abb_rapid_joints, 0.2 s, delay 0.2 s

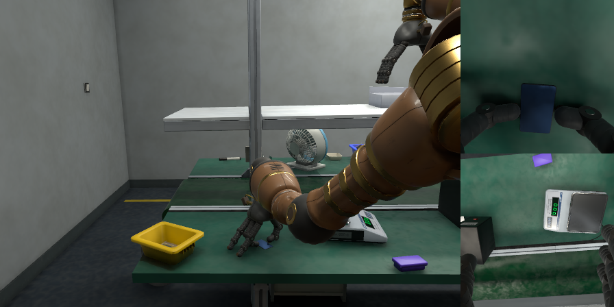R joints 110 -23 4 9 -113 -65, 665 41 486, 0 0 -100, 0 100 0, 126, tips 0 -75 145, 23 74 147, 0 74 147, -23 74 147. L joints 37 22 57 17 -96 113, 630 449 0, 0 1 -100, 57 -82 -1, 32, tips 0 26 129, 23 -103 129, 0 -24 130, -23 -101 131. Torso joints 709. Camera -340 493 495, 98 5 -21, 5 -100 -2
T_ROB_R: MoveAbsJ [110.3,-23.3,4.5,8.6,-113.0,-64.6], vmax, fine, tool0;
T_ROB_R: g_MoveTo 126.1;
T_ROB_R: Set_thumb [0.0,-75.3,145.1];
T_ROB_R: Set_index [23.0,73.6,146.7];
T_ROB_R: Set_middle [0.0,73.6,146.7];
T_ROB_R: Set_ring [-23.0,73.6,146.7];
T_ROB_L: MoveAbsJ [37.4,21.6,57.3,16.5,-96.5,113.2], vmax, fine, tool0;
T_ROB_L: g_MoveTo 31.9;
T_ROB_L: Set_thumb [0.0,25.8,128.6];
T_ROB_L: Set_index [23.0,-103.0,128.7];
T_ROB_L: Set_middle [0.0,-23.9,130.4];
T_ROB_L: Set_ring [-23.0,-101.0,130.7];
Set_torso [708.7];

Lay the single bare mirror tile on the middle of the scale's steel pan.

T_ROB_R: MoveAbsJ [109.9,-23.3,5.2,8.4,-113.4,-64.6], vmax, fine, tool0;
T_ROB_L: MoveAbsJ [37.4,21.6,57.1,16.5,-96.4,113.1], vmax, fine, tool0;
T_ROB_L: g_MoveTo 27.3;
T_ROB_L: Set_thumb [0.0,28.5,128.6];
T_ROB_L: Set_index [23.0,-103.1,128.6];
T_ROB_L: Set_middle [0.0,-15.9,130.4];
T_ROB_L: Set_ring [-23.0,-103.1,129.4];
